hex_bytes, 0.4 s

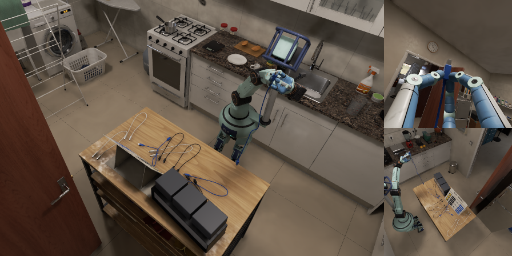R 408 697 993, -71 -58 -39, -55 12 83, 7, tips 0 -17 146, 7 6 146, -4 7 143. Base. Camera 1574, 4 72 69, 100 -6 0

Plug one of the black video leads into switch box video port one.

84A7AB78B8287ED81AFFF8007FD7F4800800800800800800800800800
